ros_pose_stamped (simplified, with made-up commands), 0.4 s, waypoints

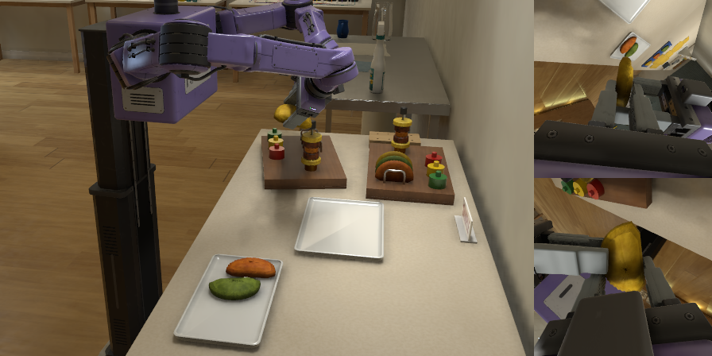R 405 -128 242, -56 49 -66, 14 -73 -67, 54. L 423 -93 244, -8 -83 -55, 56 -50 67, 22. Base. Camera 672 -1480 649, -21 90 -39, 97 23 1
right_pose: {position: {x: 0.4052, y: -0.1276, z: 0.2418}, orientation: {x: -0.896, y: -0.171, z: 0.252, w: 0.324}}
right_gripper: {position: 0.0538}
left_pose: {position: {x: 0.4235, y: -0.0931, z: 0.2436}, orientation: {x: 0.848, y: 0.240, z: -0.170, w: 0.441}}
left_gripper: {position: 0.0216}
base: {forward: 0.0000, left: 0.0000, turn_left: 0.000}

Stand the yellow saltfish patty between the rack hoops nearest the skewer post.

right_pose: {position: {x: 0.4044, y: -0.1279, z: 0.2417}, orientation: {x: -0.896, y: -0.171, z: 0.251, w: 0.323}}
right_gripper: {position: 0.0769}
left_pose: {position: {x: 0.4237, y: -0.0931, z: 0.2434}, orientation: {x: 0.848, y: 0.240, z: -0.170, w: 0.440}}
left_gripper: {position: 0.0195}
base: {forward: -0.0001, left: 0.0000, turn_left: 0.000}
